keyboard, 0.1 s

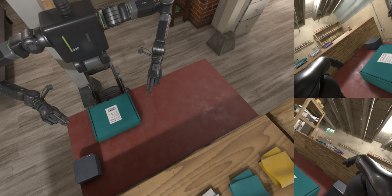R -470 734 279, 64 69 -34, 50 -71 -50, 96, tips 15 -12 123, 24 105 124, 7 106 125, -10 40 66, -21 39 59. L -21 735 480, -19 90 -40, 8 42 90, 96, tips 15 12 123, 24 -105 125, 6 -106 126, -10 -41 66, -22 -39 59. Base. Camera 932, -4 88 48, 100 5 0

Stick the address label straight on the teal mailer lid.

L> s1
